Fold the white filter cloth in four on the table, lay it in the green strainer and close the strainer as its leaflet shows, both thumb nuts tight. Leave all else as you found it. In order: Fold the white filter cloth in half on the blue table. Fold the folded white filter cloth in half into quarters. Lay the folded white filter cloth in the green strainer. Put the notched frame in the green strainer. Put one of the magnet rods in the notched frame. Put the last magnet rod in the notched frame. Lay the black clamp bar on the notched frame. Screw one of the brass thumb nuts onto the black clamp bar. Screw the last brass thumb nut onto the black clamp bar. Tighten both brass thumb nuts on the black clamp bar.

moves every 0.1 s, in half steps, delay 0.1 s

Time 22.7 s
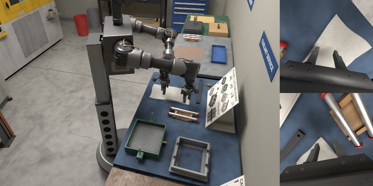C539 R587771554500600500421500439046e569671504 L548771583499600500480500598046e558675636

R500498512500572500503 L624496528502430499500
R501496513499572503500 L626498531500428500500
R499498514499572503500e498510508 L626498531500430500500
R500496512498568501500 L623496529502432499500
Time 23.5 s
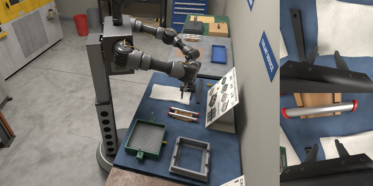C539 R586770558498600500404499528055e568677506 L596769594497600500409497541056e557675631

L511500503
hold
hold
hold
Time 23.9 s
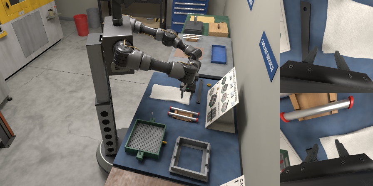C539 R586770559499600500406499534055e568677506 L600769595497600501406497535056e556675627

hold
hold
R506522506501498502500 L500524507500498500500
R509546511502496503500 L498546515501494502500
R508558514500494504500 L497560518501492502500
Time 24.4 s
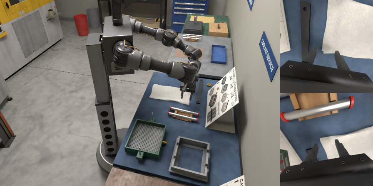C539 R587771559498600501406498534055e568678507 L600771596498600501406497534056e556676626

R509552511499494503500 L499554514501494502500
R507540508501496502500 L499542510e474534457
R501526502501500502489 L498526501500498500488e482520471
R494512501 L495512503
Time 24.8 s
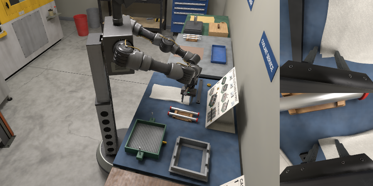C539 R588782561495600501405495530055e566684514 L599782599496600501405496530056e551684618

R488504503501500502478 L489504502501500502477
R484504505 L486504504
R483504506502500503490 L484504505502502503490
R481504507500500504490 L481504507500500504490
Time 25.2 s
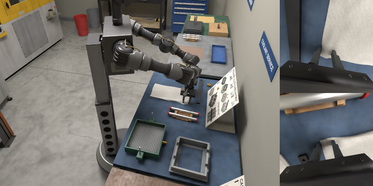C539 R588783561495600501405495531034e566685513 L599783599496600502405496530034e551684619

R478504506500498504490 L476504507501500506490
R476504507500498504490 L476506507500500504490
R481504507502500503492 L480506505501502502490
R484506505 L484506505501500502493
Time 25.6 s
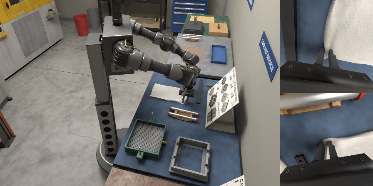C539 R585783562494600502405494530016e566685513 L596783600494600502405494530014e553684624

R489506504501500502497 L489506504
L492506502
hold
hold
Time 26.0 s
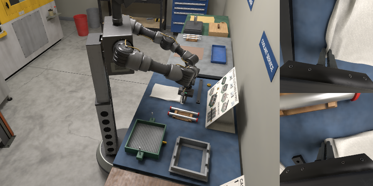C539 R583783563494600502405493531004e565686513 L594783600494600503405494530007e554683628

hold
R494506501498500501490 L495506503
hold
hold
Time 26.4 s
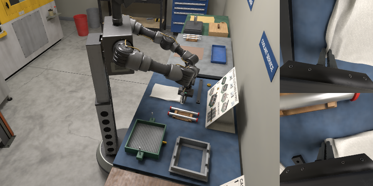C539 R583783563494600502405493531003e565686513 L594783600494600502405494530007e554683628

hold
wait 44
R492488502499500498500 L490490503499500498500
R488472503499500494500 L487472506499500494500
R489458504497500490500 L490458506497500490500
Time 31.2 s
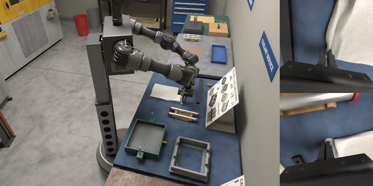C539 R582782563494600501405494531003e566686513 L593782600494600502405494530007e555683630

R490458503497500490500 L490458503497500490500
R495474503 L494472501
R497490499 L497488499499500498500
Re504492502
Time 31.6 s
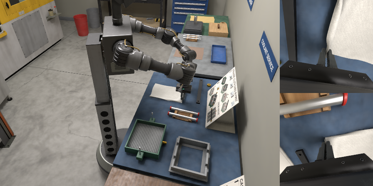C539 R580775564500600500405500531003e567682510 L591775602501600501405500530007e557678643

hold
R501500502
hold
hold
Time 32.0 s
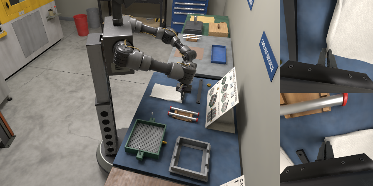C539 R580775564499600500405500531003e567681510 L591775601500600501405500530007e557678643

R470478511e508476505 L471480510
R440456525e514454515 L442460521
R424442532e516440523 L427446530499500498500e504468584
R421442531e515438533 L424446532e505454570
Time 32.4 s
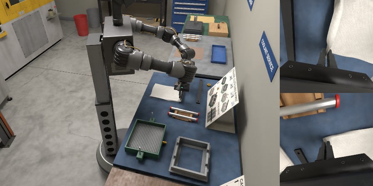C539 R575770566500600500405500531003e569676511 L586771603500600501405500530007e558676650

R423444530e513434541 L424448532e505446558
R423450528e508440549 L426452528e503444547
R427470526e503468547 L429470526e499462540
R428490525 L434490526e497480530
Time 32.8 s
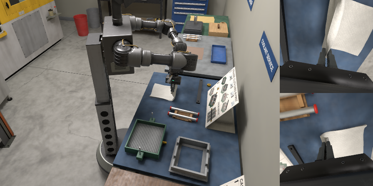C539 R559759572500600500405500531003e571664519 L571760609502600500405502530007e558667663

R432516527 L435518528e496494521
R437538527 L438538526
R437554524 L437552524
R439558523 L441556522
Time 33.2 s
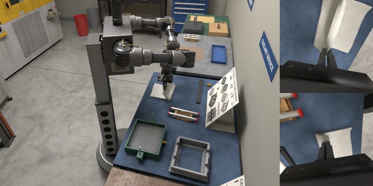C539 R545761578500600500405500531003e570667529 L558763614501600500405501530007e558665668

R439560523 L443556522e480560524
R437560524 L442558524
R437560524 L440558525
R437556524500498500511 L442554524500500500507
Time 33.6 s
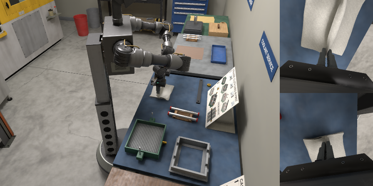C539 R533774582500600500405500531003e565680538 L546774619501600500405501530007e554677672

R447534520 L448534518
R454512516500500500525 L453514515500500500521
R459500513 L458500511
R458498511 L459498513
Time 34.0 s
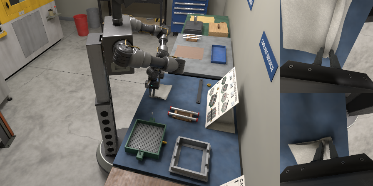C539 R522781587500600499405500530025e559688545 L535782623501600500405501530028e550685676

R458496511e482504536 L457498514
R461492512 L461492512
R471472510 L472470508
R494452501500500500513 L494452501501500502513e521460492
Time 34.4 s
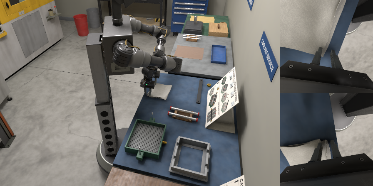C539 R513780589500600500405500530028e556690552 L526781626501600500405501530028e548687677

R543456486 L543458486
R591474468501500502526 L587474471501500502526
R619488461 L613484462501500502500
R623488460501500502513 L619486461502500503507
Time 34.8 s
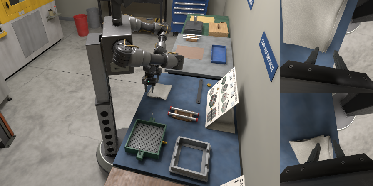C539 R520773587500600500405500530048e561683548 L533773624501600500405501530054e552679675

R614488464501500502500e532460418 L610488466
R604488467501500502500e525460429 L600486468
R578490474 L574488476498500501500
R551494483 L549494484
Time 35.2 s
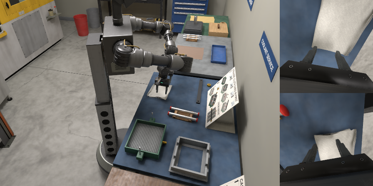C539 R544770579498600500405498530061e568675530 L556771616499600501405498530061e556673669

R524498493 L525498494
hold
R500498500500500500500
hold
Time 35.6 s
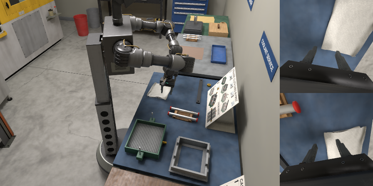C539 R551770577498600501405498530061e569673526 L563770614498600501405498530061e557672667

hold
R491524501501504502500 L495522499501506502500
R480546502501510506500 L492544498503510505500e499522479
R476558503502512508500 L490556499504512507500
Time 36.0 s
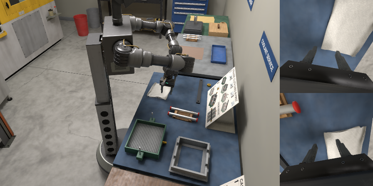C539 R550771577497600501405497531061e569674525 L562771614498600501405498531061e557672666

R480552502501510506500 L490552499504510507500
R486540499 L493540500
R491526501501502502487 L496526500501502502487
R492512502 L495510503
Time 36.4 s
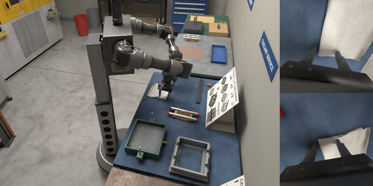C539 R546781578493600502408493537061e566683525 L560781614493600504408492537061e556679662

R489506504502500503475 L489506504499500503475
R484506508502500508500 L485504507501500506500
R479504508503500510477 L482504509502500508490
R476506510 L478504511504500507490
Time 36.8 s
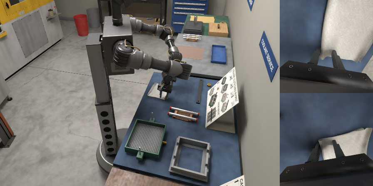C539 R545782578492600503408491538037e566684525 L559782614492600503408491538036e556679662

R477506509502500503490 L476506510503500505490
R474506511502500503490 L476506510502500503490
R477506509500500504493 L476506510501502502490
R477506509 L482506509501502502491
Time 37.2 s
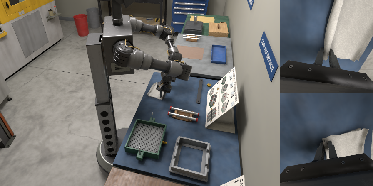C539 R542782579491599504408490538015e565686525 L556782616490599505408489537018e555680662

R481506507500498504492 L486508508501500502494
L488508507501500502494
R492508502 L492508507501500502494
R494508501501500502500 L494508506501500502495
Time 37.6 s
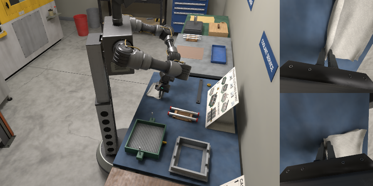C539 R540782580489599504408489538008e565686526 L554782616490599505408489538011e555680663

L496508505501500502495
hold
hold
hold
hold
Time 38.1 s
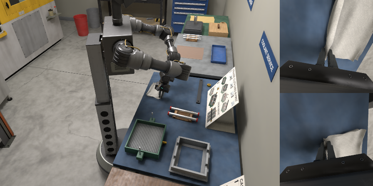C539 R540782580489599505408488538008e565686526 L554782616490599505408489538010e555680663

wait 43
R494494501497500495500 L492494507497500495500
R492478502494500487500e504480530 L491480508496500489500
R490468503492500484500 L491468505493500485500
R493466504493500485495 L493464504493500485500
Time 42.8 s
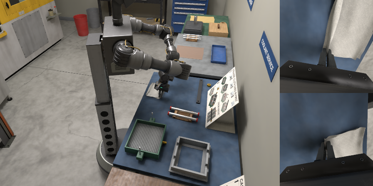C539 R539781580493600503408492538005e565685528 L553781617493600503408493538003e555679666

R497476502497500490500 L496476500
L499490498500500496500
L501500497
L502500499500500500500
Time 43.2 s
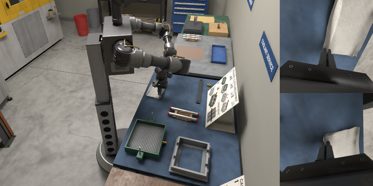C539 R538776581500600500408500538003e565681533 L552776618501600500408500538003e554677670

hold
hold
hold
hold
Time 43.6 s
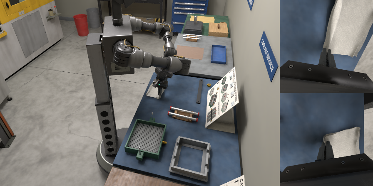C539 R538776581500600500408500538003e565681533 L552776617501600500408500538003e555677670

hold
R490466503e508470516 L490468503e505472504
R479432508e512430535 L481432507
R474412511e512414539 L478412511
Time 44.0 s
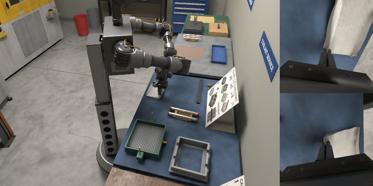C539 R538774581500600500408500538003e566679534 L552774617500600500408500538003e555675670

R474412511e508412537 L476412510
R476412510498500501500e504408537 L477414509e510418501
R480416505498498501500e500412531 L480414505500498500500e509408492
R489420497498494501500 L484420496501496502500
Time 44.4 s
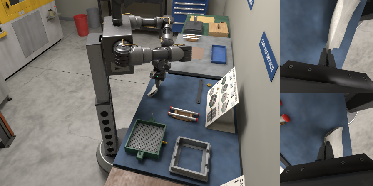C539 R532756584500600500408500538003e568661542 L547756620501600500408501538003e557661673

R502428487500490500500e501420495 L487426487501490502500
R519436474500486500500e506416471 L499436471501484502500
R535446460500480500500e507426446 L508446455500478500500e509440457
R552454447499474503500e512444420 L516456441500474500500e506436440
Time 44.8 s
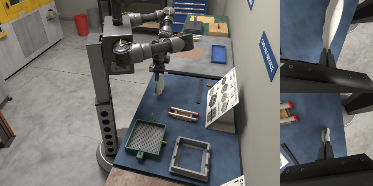C539 R532740581501600500405501532003e568644541 L545741617501600500405501532003e558646670

R562460437501470502500e510456405 L521460434500470500500e504446437
R566464432500468500500 L523462430500468500500e504460441
R565464433500466500500 L523462430500468500500
R565462437500468500500 L522462433500468500500
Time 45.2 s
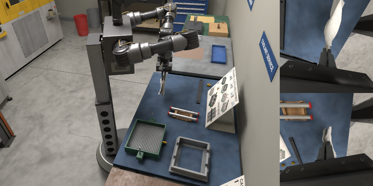C539 R544732569500600500401500512003e570634523 L549732604501600501401501512003e559635657

R565462437500468500500 L522462433498468501500
R567462436499468498500 L524462432498468501500
R566462435499468498500 L524464432500468500500e492466440
R566462435499466498500 L523464430499468498500e485454432
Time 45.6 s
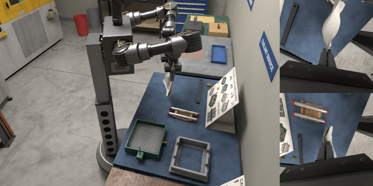C539 R558724556500600500401500489003e568627503 L553724591500600500401500489003e559630646

R566462435500466500500 L521462431499468498500e484462435
R564462436498468501500 L521462431499468498500e487478440
R564462436498468501500 L522462433500468500500e487486440
R567462436499468498500 L525464433500468500500e484488439
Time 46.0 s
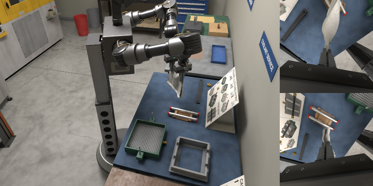C539 R571716543499600500406499467003e563622488 L558716576501600501406501467003e556623633

R563464441499468498500 L523464437499470498500e482486443
R540476462499480498500 L514476457499480498500
R514490485500492500500
hold
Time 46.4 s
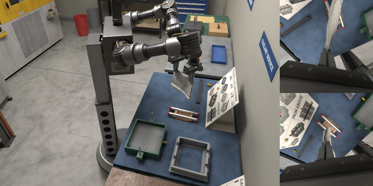C539 R583709531500600500414500449003e559618480 L562710564501600501414501449003e553621622

hold
hold
hold
hold
